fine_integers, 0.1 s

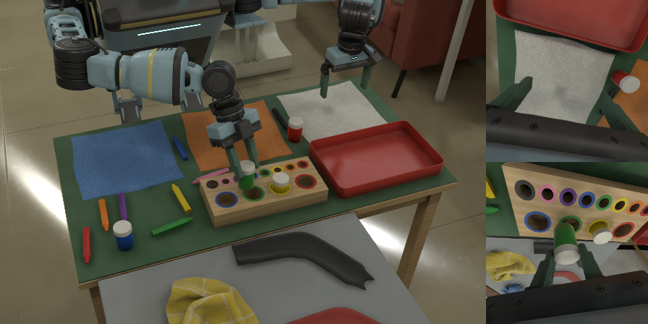R 650 43 882, 42 15 -89, -35 94 -1, 38. L 448 396 884, 0 0 -100, 0 -100 0, 110. Base. Camera 1518 -305 1731, -70 27 -67, 35 94 1
65031,4300,88221,-4828,26345,1037,3783,44837,39638,88384,31415,14,-3,11000,0,0,0

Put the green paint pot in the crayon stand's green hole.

65707,5858,87017,-4818,26289,1052,3416,44840,39610,88373,31404,11,-3,11000,-6,-12,0
